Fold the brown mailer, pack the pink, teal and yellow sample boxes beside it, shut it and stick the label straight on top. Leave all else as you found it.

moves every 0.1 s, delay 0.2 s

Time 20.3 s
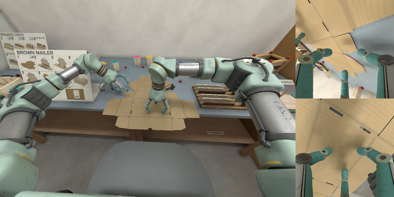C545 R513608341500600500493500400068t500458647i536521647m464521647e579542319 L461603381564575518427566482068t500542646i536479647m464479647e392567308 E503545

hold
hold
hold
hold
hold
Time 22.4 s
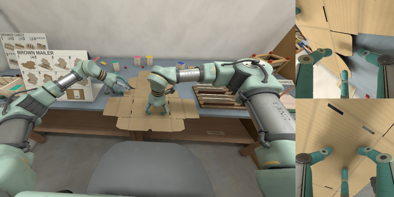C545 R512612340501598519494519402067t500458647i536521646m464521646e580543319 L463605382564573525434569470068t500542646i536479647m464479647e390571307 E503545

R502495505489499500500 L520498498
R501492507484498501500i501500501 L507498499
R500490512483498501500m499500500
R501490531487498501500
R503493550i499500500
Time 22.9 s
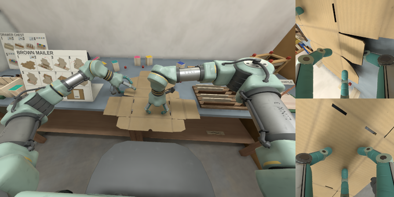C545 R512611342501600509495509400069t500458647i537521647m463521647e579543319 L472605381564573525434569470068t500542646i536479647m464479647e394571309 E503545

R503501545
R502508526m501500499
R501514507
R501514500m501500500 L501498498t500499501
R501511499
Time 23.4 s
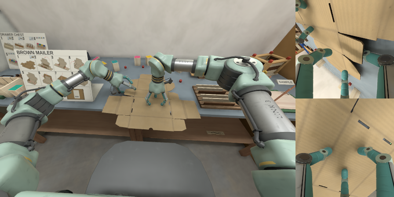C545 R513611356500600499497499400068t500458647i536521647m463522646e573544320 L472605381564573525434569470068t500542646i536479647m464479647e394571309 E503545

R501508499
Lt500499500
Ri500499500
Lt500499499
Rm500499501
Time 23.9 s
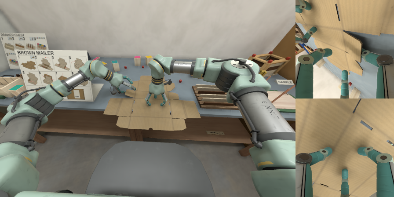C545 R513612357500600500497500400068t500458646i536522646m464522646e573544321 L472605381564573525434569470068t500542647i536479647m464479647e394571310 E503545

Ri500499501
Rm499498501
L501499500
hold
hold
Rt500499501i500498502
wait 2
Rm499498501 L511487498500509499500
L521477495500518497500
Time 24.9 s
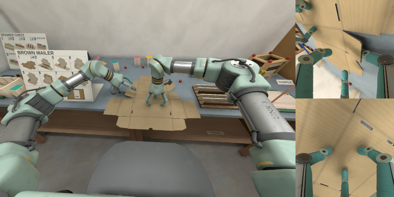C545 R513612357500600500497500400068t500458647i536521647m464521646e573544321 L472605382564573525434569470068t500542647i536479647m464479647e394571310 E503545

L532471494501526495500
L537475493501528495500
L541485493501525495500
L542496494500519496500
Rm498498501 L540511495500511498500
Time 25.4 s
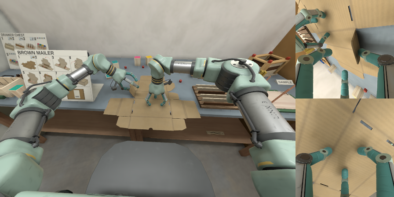C545 R513612357500600500497500400068t500458647i536521647m464521647e573544321 L484596379573569503432573493068t500543647i536479647m464479647e405567318 E503545

Rt500500499 L535519497t500498500
L524518498
Ri500499500 L510508499
Rm498498501 L493490500
L479473501
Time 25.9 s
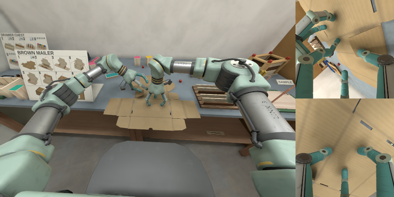C545 R513612357500600499497499400068t500458646i536521647m464521647e573544321 L496601377574567496433574500067t500541646i536479647m464479647e414569321 E503545

L473460499
Rt500500501i500499501 L473458493t500501500
L476469474499499499500
L479484454498497498500t500501500
L482497437498496497500
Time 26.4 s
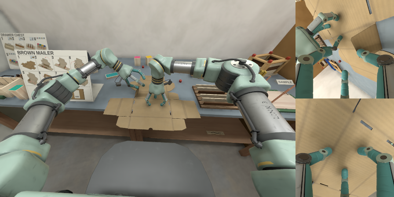C545 R513612357499600499497499400068t500458646i536521646m464521647e573544321 L488589377574567497433574500067t500541647i536479647m464479647e406562319 E503545

L487502431498495496500
L499506431498495496500
L513509433497495496500
Ri500499501m497498501 L522512434497496497500
L526513434497496497500
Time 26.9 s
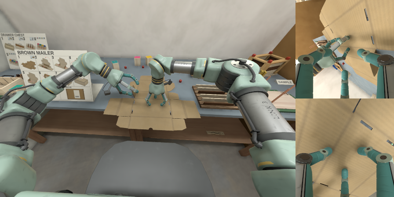C545 R513612357500600500497500400068t500458647i536521646m464521647e573544321 L482588351577564501436577493068t500542647i536479647m464479647e386569304 E503545

L526513434497496497500
L526513435497496496500
L525517437496495495500
L525522443495494492500e504540486
L520532459493492486500e502558471
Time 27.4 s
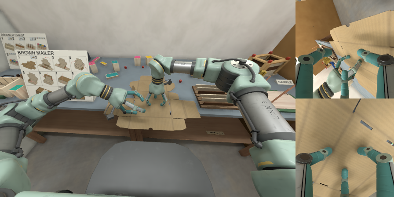C545 R513612357500600500497500400068t500458647i536521646m464521647e573545321 L494595321580560504441580485068t500542647i536479647m464479647e382577298 E503545

L515541477491490480500
R501509499 L509540496494489479500
R501510499 L505526512502487483500e502549456
R501512500 L503504519509489490500e509538472
R501513500 L504482515513495499500e515524494
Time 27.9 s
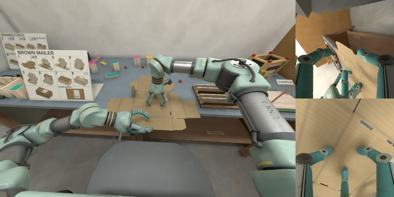C545 R513612357500600500497500400068t500458647i536521646m464521647e573544321 L500609312591539512466590472068t500542647i536479647m464479647e382600282 E503545

R501514500m496499501 L506468509514502507500e520507519
Rt500500499 L508461508517505515500e526492541
L510462512519507522500e533480558
Ri500499502 L512466517522509527500t500496500e539465569
L513473521523513530500t500495500e537449570
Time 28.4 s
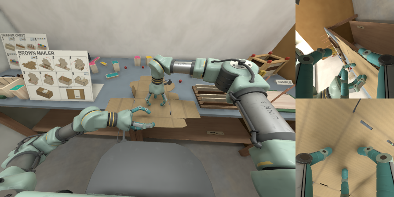C545 R513613358500600499497499400068t500458646i537521646m464521646e573545322 L502599317587544521457590492070t500545647i536479647m464479647e391604290 E503545

L513483523525517531500
Rt500499501 L511492523526521531500t500494499
L509500523527524530500t500493499
L506509524527525528500t500493499
L503518526527526526500
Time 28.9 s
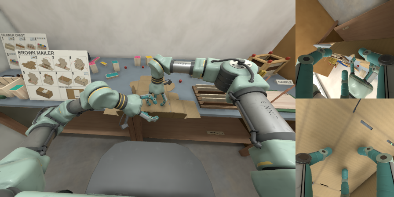C545 R513612357500600499497499400068t500458646i537521646m464521646e572545322 L506593326568570522427560534068t500542646i536479647m464479647e404582313 E503545

R502514499m495498502 L501520523523522520500
L500515516514515513500t500502501
Rt500499501 L499503502503505504500t500504501
L499489487492496497500t500506501
L496483474484490492500t500507501
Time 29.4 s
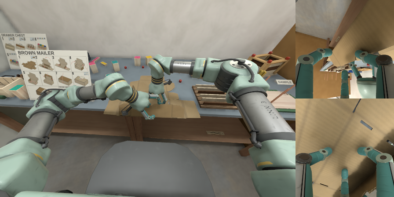C545 R513612357500600499497499400068t500458647i536521646m464521646e572545322 L507599333556579526430528566064t500536646i536479647m464479647e407573318 E503545

R501514499501501500500 L491486467479487490500t500508501
L483494469477486489500t500507501
Ri500500502m495499501 L474503476476486489500e467524473
L465508485476487488500
L458511493477487488500
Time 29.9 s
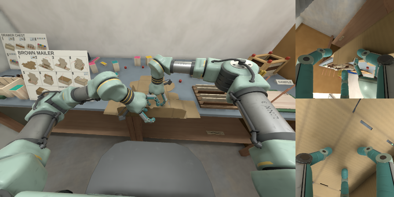C545 R513612357500600500497500400068t500458647i536521646m464521647e572545322 L502595321563576515426553541069t500544647i536479647m464479647e401579313 E503545

L461509498481489490500t500499500
Rt500499500 L475505501488493494500t500498500
L490502501
Lt500498500
Rm494499502
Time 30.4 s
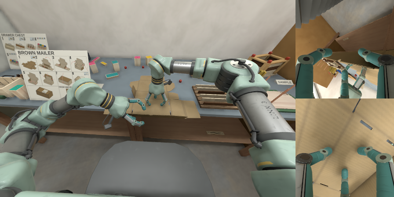C545 R513612357500600500496500400068t500458647i537521647m464521646e573545322 L489598319571570506430569516069t500544647i536479647m464479647e387586299 E503545

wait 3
L501500500
Ri500501502
hold
hold
L485501500
L470503500
Rm493499502 L457503501
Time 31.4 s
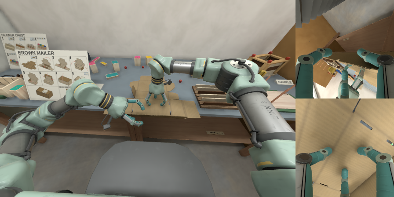C545 R513612357500600499496499400068t500458647i536521647m464521647e572545322 L488599319571570506430569516068t500542647i536479647m464479647e386586298 E503545

Rm493499501 L457501504
L467494516
Ri500501501m493500501 L480488528
L497483537
L511484538
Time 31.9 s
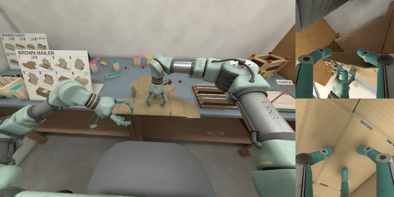C545 R513612357500600500496500400068t500458647i536521647m464521646e573545322 L474599322571570506430569516068t500542647i536479647m464479647e375581287 E503545

Ri500501502 L524487533
Ri500501502 L534490525t500498499
L541496512
L543501499t500497499
Rt500499500 L540507485
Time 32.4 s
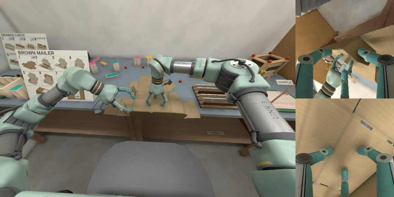C545 R513612357500600500496500400068t500458647i536521646m464521646e573545322 L480593336571570506430569516069t500544647i536479647m464479647e386581300 E503545

Rm493499502 L533509476
L522508479t500498500
L509503489
L493491505
L480480516
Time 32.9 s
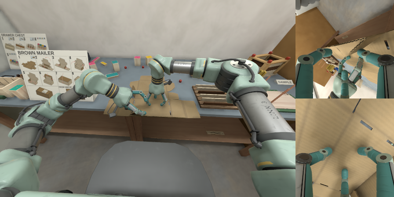C545 R513612357500600500497500400068t500458646i536521646m464521646e573545322 L494596329571571506430569516067t500541646i536479647m464479647e393585305 E503545

L470471518
L464469513
L456473505t500501500
L452481499
L463489497
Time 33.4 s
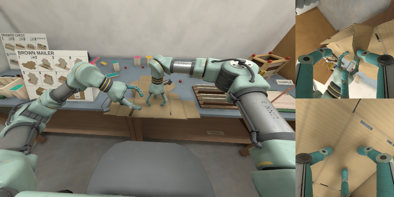C545 R513612357500600499496499400068t500458646i536521646m464521646e573545321 L484587334571570506430569516067t500541646i536479647m464479647e386577302 E503545

hold
Ri501502502m492499502
hold
hold
L483512510496499500500
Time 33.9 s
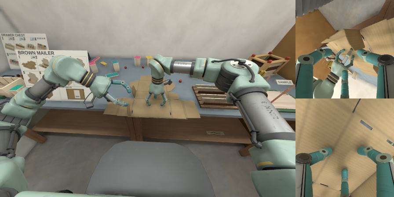C545 R513612357500600499496499400068t500458646i536521646m464521646e573545322 L472583334571570506430569516067t500541646i536479647m464479647e379575296 E503545

L465525520493497500500
L451535528490496500500
L447536526490496500500
L444530513490496501500
L443525498490496501500
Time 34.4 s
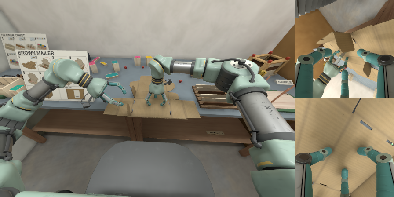C545 R513612357500600499496499400068t500458646i536521646m464521646e573545322 L459593341571570502430571507067t500541646i536479647m464479647e375576290 E503545

R501514499t500500501 L450526488491496501500
L464533485493497500500
L495534489
Rm492499502 L521527494
L530500500
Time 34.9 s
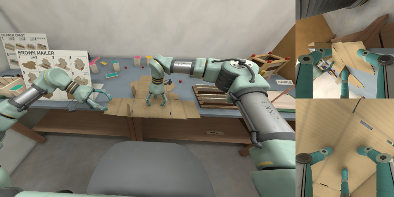C545 R513612357500600500496500400068t500458647i536521646m464521647e573545322 L440605339571571497429571496067t500541646i536479647m464479647e368576279 E503545

L526473503
L521454507
Rt500499500 L523450507
L530454506
Ri502502502 L536458506t500498501
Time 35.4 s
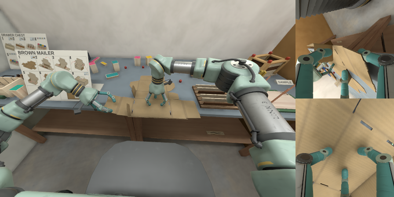C545 R513612357500600500496500400068t500458647i536521647m464521647e573545322 L450600339571571497429571495068t500543646i536479647m464479647e372575286 E503545

L543465505
L548472505
L552480505t500498500
L554486506
Rt500499499 L556493506
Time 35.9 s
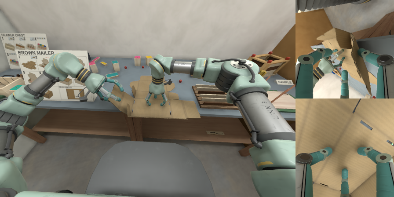C545 R513612357500600500496500400068t500458647i536521647m464521647e573545322 L468583342570571497429570495068t500542647i536479647m464479647e382572300 E503545

L553498506500500500500t500499499
Ri502501502 L538501504
L518500502
L492497500
Rt500501501 L474494498
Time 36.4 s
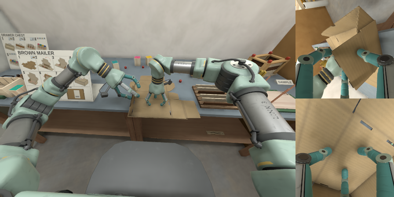C545 R513612357500600499496499400068t500457646i536521646m464521647e573545321 L486582344570571496429570495068t500542647i536479647m464479647e395573310 E503545

Rm492499501 L462493498
R501514499i503502502 L459495499
L458499501
Rm492498501 L458501502
L458499503
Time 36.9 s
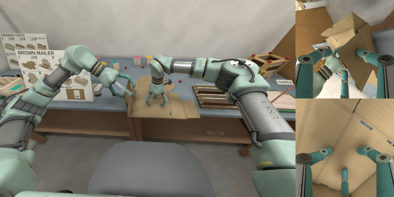C545 R513612357500600500496500400068t500458647i536521646m464521646e573545322 L473580343571571497429570495068t500542646i536479647m464479647e386571304 E503545

L459494502t500501500
L461489502
L464485502
L476487502
L488493501
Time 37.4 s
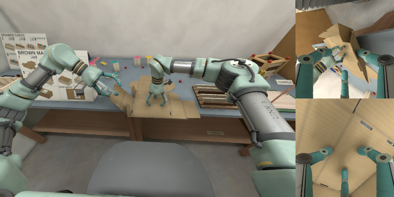C545 R513612357500600500496500400068t500458647i536521646m463521646e573545322 L455578344571571497429570495068t500542646i536479647m464479647e377567295 E503545

hold
hold
Rm492498502 L501499500
R503511498i504501502 L502496500t500504500i504498500m496498500
R510494494 L506482500t500513500i511493500m489493500
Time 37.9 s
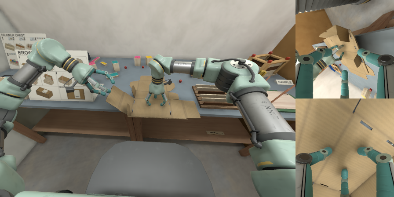C545 R513612357500600500496500400069t500458647i536521646m462521646e573545322 L452576344571571496429570495068t500542646i536479647m464479647e376565294 E503545

R520474489m495499502 L514469500501501502500t500517500i515491500m485491500
R532459481 L533477503506509510500
R540450474i499500499m505501499 L552496505512518520500
R546455467i497499499m507501499 L566514508516524527500
R547462468500502502500i497499499 L571522511518525529500
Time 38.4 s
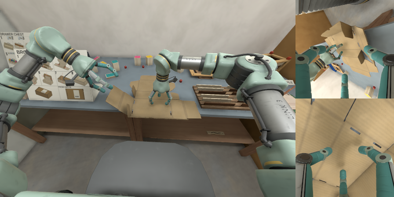C545 R524600350500600500496500400072t500458647i539522648m459520648e584537317 L463571345560580494421560509103t500560646i551470647m449470647e383559302 E503545

R537473474498512508500i498499499m504501499 L571525510516524529500
R526482482496524516500 L570527507512521528500
R518490487494533521500 L569528505508518527500
R517493488493536524500 L568531504506514526500
R517495487494537524500 L562537503505511522500
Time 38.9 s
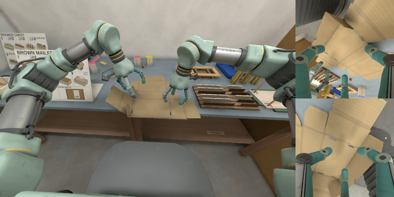C545 R536591342485599499475495403067t500458647i536521647m464521647e605536306 L489581349524597497413523543103t500560646i552470647m448470647e414545322 E503545

R518496485494537524500 L554545502504509518500
R517497482494538524500 L538556501
R517498481494538525500 L524561501501503505500
R516500478494537525500 L510553501
R516504473494536524500 L504537500
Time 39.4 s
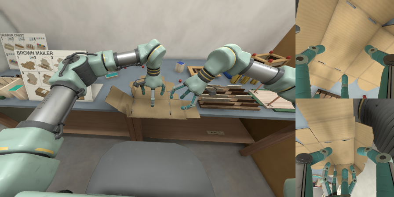C545 R542589336452587509433471431067t500458647i536521647m464521647e625551289 L509602351500600500416500554103t500560646i552470647m448470647e442548328 E503545

R514515463495528519500 L501524499
R511526457497520513500 L500518498
R505534471 L499512499
R500536494
R500526519499501501500
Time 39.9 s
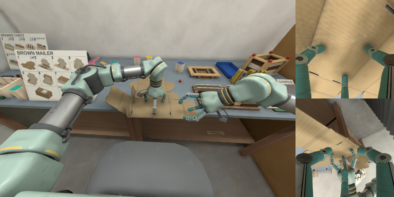C545 R547598323438574526423449462067t500458647i536521647m464521647e639562266 L510613352501600500416500555103t500560646i552471646m448471646e443555329 E503545

R503514532
R503499537
R499490539 Li500499501
R488486537 Lm499499501
R478486534 Lm498499501
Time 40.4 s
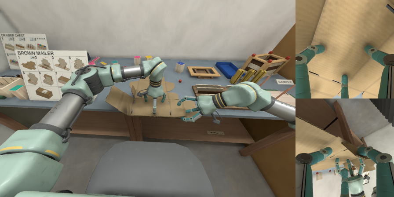C545 R548602336437573526423447463069t500458647i538521647m464521647e636565272 L510613352501600500416501554103t500560646i552470646m449470646e443555329 E503545

R467490525e477497538 Lt500500501
R464490516i497502500 Li499499502m498498501
R481479506
R505469498499501500500i496503500 Lm497498501
R529477492491503502500 Lt500501500
